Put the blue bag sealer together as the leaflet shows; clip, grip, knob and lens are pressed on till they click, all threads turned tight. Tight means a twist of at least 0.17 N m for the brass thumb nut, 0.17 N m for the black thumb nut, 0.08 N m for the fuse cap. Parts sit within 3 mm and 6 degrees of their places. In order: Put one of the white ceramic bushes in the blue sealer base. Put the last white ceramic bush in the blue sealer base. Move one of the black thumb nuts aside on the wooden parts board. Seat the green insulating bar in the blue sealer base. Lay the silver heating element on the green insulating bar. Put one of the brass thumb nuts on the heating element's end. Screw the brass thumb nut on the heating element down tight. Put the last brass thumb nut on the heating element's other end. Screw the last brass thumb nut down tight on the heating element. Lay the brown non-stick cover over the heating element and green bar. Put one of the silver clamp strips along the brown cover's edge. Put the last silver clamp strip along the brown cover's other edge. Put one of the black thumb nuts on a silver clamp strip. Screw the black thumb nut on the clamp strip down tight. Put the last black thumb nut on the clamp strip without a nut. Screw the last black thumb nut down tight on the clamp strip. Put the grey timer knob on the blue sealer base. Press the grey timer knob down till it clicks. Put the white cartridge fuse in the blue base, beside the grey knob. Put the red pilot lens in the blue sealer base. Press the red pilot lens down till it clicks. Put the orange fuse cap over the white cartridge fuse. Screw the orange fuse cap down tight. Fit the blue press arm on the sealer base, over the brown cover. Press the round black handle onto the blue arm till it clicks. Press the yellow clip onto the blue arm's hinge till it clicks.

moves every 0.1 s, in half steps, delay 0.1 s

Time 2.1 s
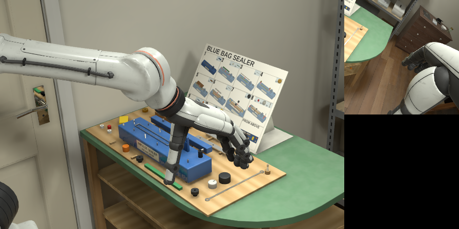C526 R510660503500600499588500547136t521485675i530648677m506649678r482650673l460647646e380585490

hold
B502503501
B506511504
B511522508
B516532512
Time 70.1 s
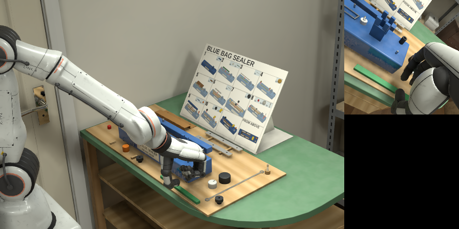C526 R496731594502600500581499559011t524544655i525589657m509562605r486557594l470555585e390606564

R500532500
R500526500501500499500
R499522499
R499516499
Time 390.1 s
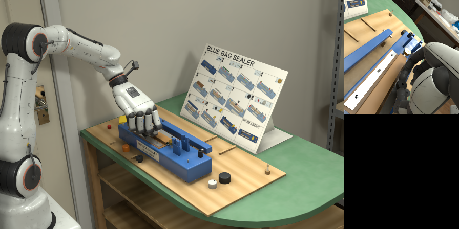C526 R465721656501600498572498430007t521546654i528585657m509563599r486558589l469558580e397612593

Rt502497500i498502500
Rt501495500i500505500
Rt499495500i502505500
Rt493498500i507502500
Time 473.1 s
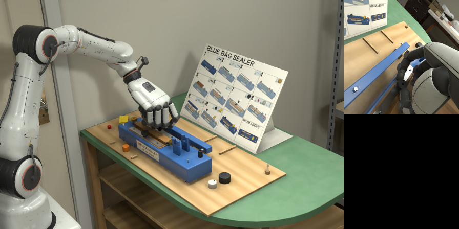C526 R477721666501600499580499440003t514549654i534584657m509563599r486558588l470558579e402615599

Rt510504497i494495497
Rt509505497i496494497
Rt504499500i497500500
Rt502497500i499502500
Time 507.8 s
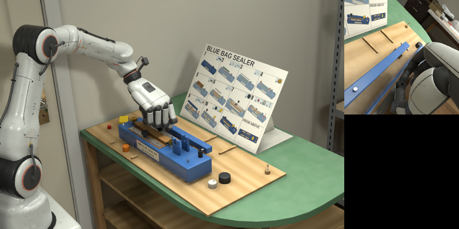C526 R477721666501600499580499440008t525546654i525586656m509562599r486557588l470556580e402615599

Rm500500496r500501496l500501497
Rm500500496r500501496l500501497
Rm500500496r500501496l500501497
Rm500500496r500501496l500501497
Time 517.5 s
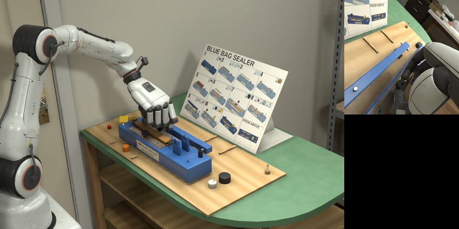C526 R477721666501600499580499440015t524541654i525591656m509563598r486560588l470558580e402615599

hold
Ri499501500m500499505r500499502l500499501
Rm500499507r499500503l501498504
hold
R500500497501490499500r500499502
R502502496501476499500l500499501
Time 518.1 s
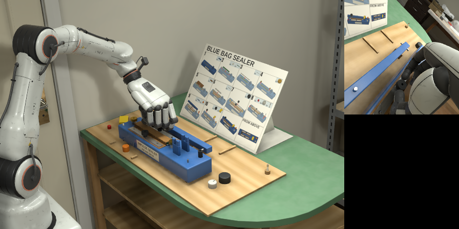C526 R477721666501600499581499441015t524541654i524592656m509562605r485559592l470556584e402615598

R502500496500478500500r500499501
R499498496500490500500r500499501
Rr500499501
Rt499500501
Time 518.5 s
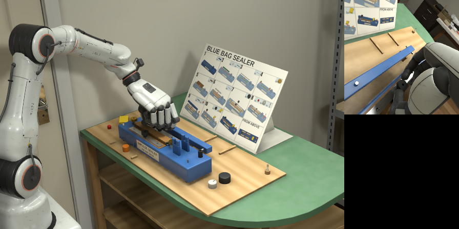C526 R477721666501600499587499451014t525541654i524592656m509562605r486558593l469555585e401614596

hold
Rt499504500i501495500
Rt499504500
Rt499504500i501495500
R500498497t499498500i500495500
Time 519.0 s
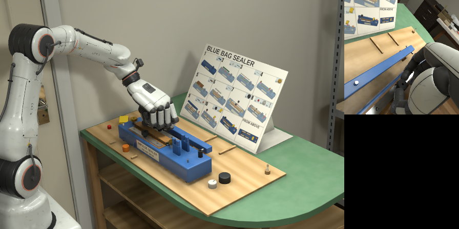C526 R477722666501600499587499451009t525545655i525588657m509562605r486557593l470555585e401614596

Rt499501498i500497498
Rt500508496i501492495m500500496r500501496l501501497
Rt501515494i503487493m500499495r500500496l501501496
Rr500500496
Rt501510497i502490496m500500495r500500496l501501496
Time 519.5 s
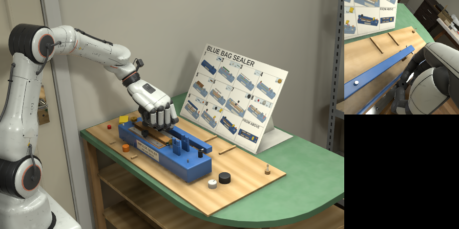C526 R477722666501600499587499451006t525547653i526585655m509562601r486557590l470556581e401614596

Rt500505498i500494498m500500495r500500496
Rt501505498m500500496r500501496l501501497
Rm500500496r500501496l500501497
Rm500500496r500501496l500501497
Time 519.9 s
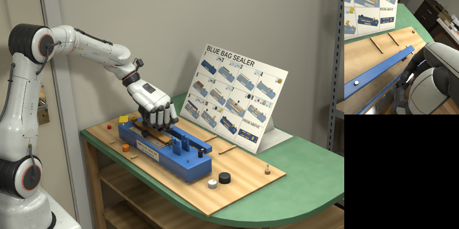C526 R477722666501600499587499451007t525546654i525586656m509561595r486558585l470557577e401614596

R500498497500504500500
R500498497500512500500m500501497r499501497l500501497
R499498499500520500500
R499498499500522500500
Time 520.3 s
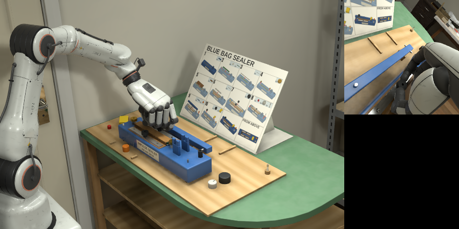C526 R477722666501600499584498446007t524546654i525586656m509562591r486559581l469559574e401614597

R499498499500520500500m500502498r500502499l500501499
R497498497500520500500t502508497i501492497r500502499
R497498497500520500500t503510496i502491496
R499498499500520500500t503512496i502489495
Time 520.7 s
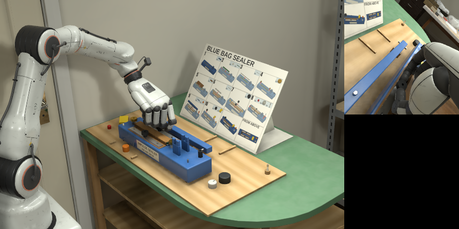C526 R477722666501600499574498432008t523546654i525586656m509564589r486561580l469560572e404617602

R497498497500522500500t504513495i502487494
R497498497501522501500t505515494i502486493
R499498499501516501500t505516494
R499498499500510500500i503486493
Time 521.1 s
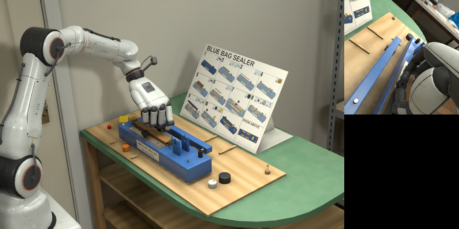C526 R477722666501600499564499423008t522546654i525585656m509564589r486561580l469560572e405619604

R500498500500508500500
R501498499500508500500
R501498499500506500500
R501498499500506500500
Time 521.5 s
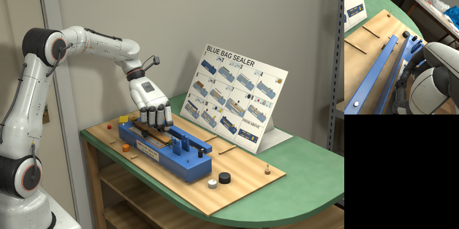C526 R477722666501600499559498419007t522547654i526586656m509564589r486561580l469560572e406620606

R501498499500510500500
R501498499500516500500t506514494
R501498499500520500500
R501498499500520500500
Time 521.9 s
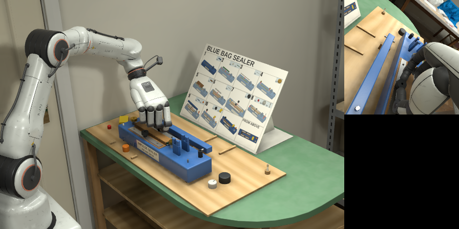C526 R477722666501600499551498414007t522547654i526585656m509564589r486561580l469560572e407621608

R501498499500520500500
R501498499501520501500
R503498500501520501500
R500498500500520500500
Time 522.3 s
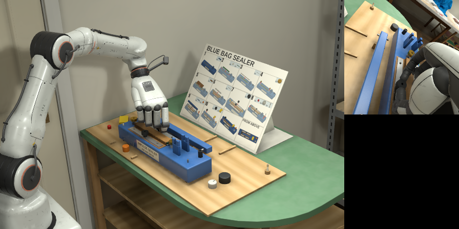C526 R477721666501600499538499408007t523547654i526585656m509564589r486561580l469560572e410624610

R500498500500522500500
R500498500500522500500t507514494
R499498499499520501500
R499498499501520501500
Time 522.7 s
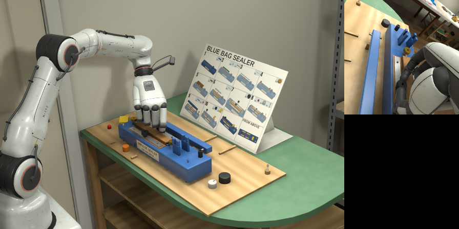C526 R477721666500600498522498402006t523547654i526585656m509564589r486561580l469560572e413628614

R500498500501516501500
R499498499
R500498497500498500500
hold
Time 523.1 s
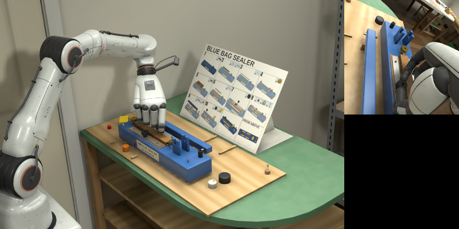C526 R477722666500600499516499401006t523547654i527585655m509564589r486561580l469560572e414629614

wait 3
Rt505511496i501490496
Rt502504499i500496499
Rt500499500i500501500
Rt500499500
Rt501498500i500502500
R497498497t501498500i500502500
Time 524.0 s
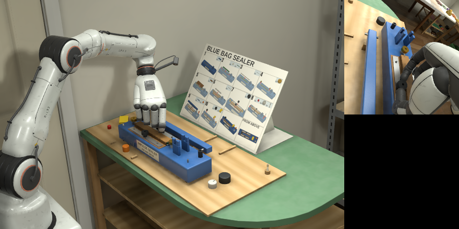C526 R477721666500600499517499401010t523544654i527587656m509564589r486561580l469560572e414629614

Rt501496500i500504500
Ri499505500
Rt500498500
hold
hold
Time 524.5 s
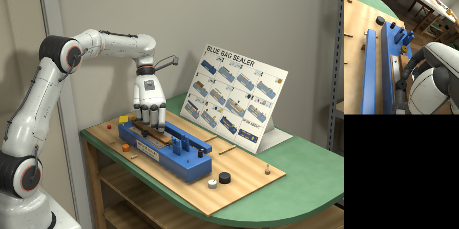C526 R477721666500600499517499401016t524541654i526591655m509564589r486561580l469560572e414629614

hold
R499488499
R499472496
R506454486501494499500m500498505r500498503l500499502
R515444472500486500500i499500501m500499508r500497509l501497507
R530454450500472500500m500499508r500499507l501498505
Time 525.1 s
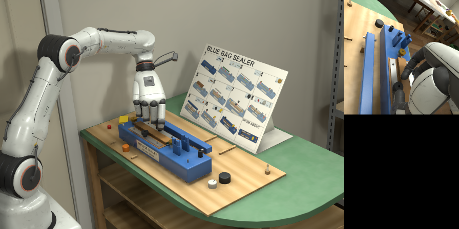C526 R478715665500600499520499402015t524541654i526592656m509563592r486559581l468559574e413625611

R543470429500460500500m499500509r500499504l501498507
R552486409500450500500t501500500m499499508r500500503l500500504
R559494400499442499500i500501500m500499506l500500502
R563498393499438499500m500500503r500500503l501500502
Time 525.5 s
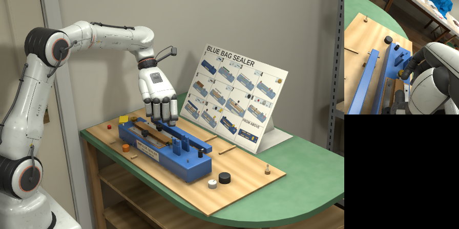C526 R486709652500600499545500411015t524541654i525592656m509562602r486558588l469557581e408617599

R563498393499438499500r500500503
R562498394500438497500m500500501r500500503
R562500394499438496500r500500503l500499502
R563510393500438494500r500499502
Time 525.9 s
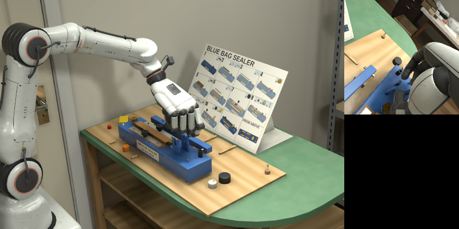C526 R501710627499600499584501446015t524541654i525593657m509562605r486558592l470556583e398607575

R563526395502438496500
R556546405502446496500
R546562420500456494500l501500500
R533570441499468496500
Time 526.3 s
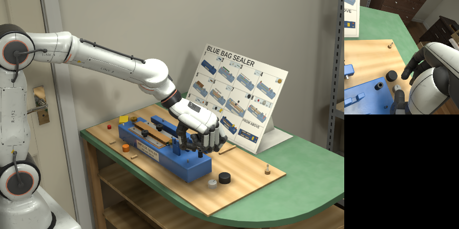C526 R514717606500600500599500487015t524541654i525593657m509562605r486557594l469555585e397607569

R521564464500480497500
R510548482500490497500
R503530492
R499512499
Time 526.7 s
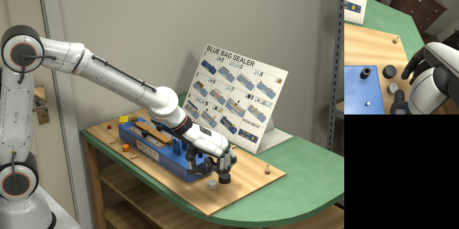C526 R518729600501600500600499501015t524541654i525593657m509562605r486557594l470556585e403608569

hold
hold
hold
hold
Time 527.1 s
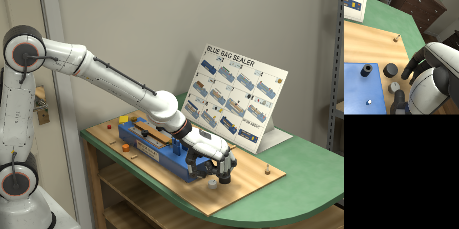C526 R518730600501600500600499500015t524541654i525593657m509562605r486557594l470556585e403608569

hold
hold
R500500500
hold
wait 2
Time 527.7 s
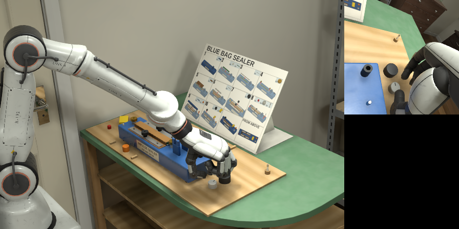C526 R518731600501600500600499500015t524541654i525593657m509562605r486557594l470556585e403608569

R499512501t499496501i499503500
R499524501
R499530501
R500524500t500499500
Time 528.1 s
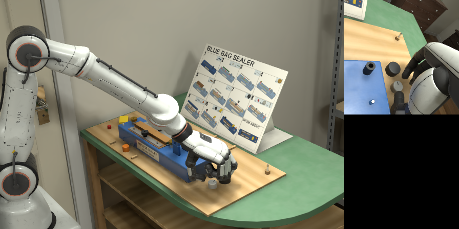C526 R518734600501600500600499500020t524538655i524596657m509562605r486557594l470556585e405608570

R500518500500500497500
R499512499
R499508499
R499504499
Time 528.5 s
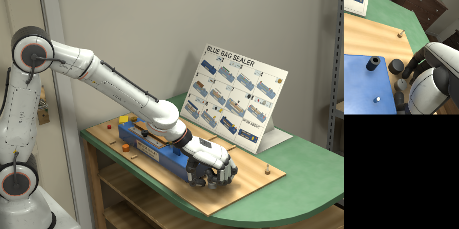C526 R518738600502600500600498501021t524537655i524596657m509562605r486557594l470556585e408609571

R499502499
hold
hold
Rt501506500i501495500
hold
